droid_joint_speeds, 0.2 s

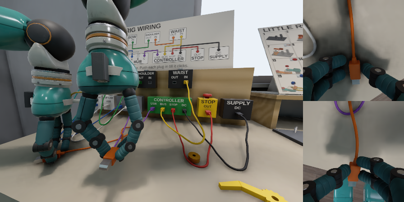R joints 150 27 -111 108 127 -55 172, 339 63 66, -11 -2 -99, 12 -99 1, 8, tips 0 -12 144, 12 12 146, -12 13 147. L joints 101 76 -78 129 88 -86 100, 399 221 18, -2 10 -99, -91 -41 -2, 21, tips 0 20 146, 12 -18 146, -12 -19 146. Torso joints 385. Base. Head 0 9. Camera 188 0 167, 99 0 -16, 0 -100 0

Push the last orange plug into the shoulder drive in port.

[0.00, 0.00, 0.00, 0.00, 0.00, 0.00, 0.00, 1.00, 0.000, 0.000, 0.000, 0.000, 0.000, 0.000, 0.000, 0.000, 0.000, 0.00, 0.00, 0.00, 0.00, 0.00, 0.00, 0.00, 0.90, 0.000, -0.028, 0.002, 0.000, 0.027, -0.001, 0.000, 0.022, -0.002, 0.000, 0.000, 0.000, 0.00, 0.00, 0.00]
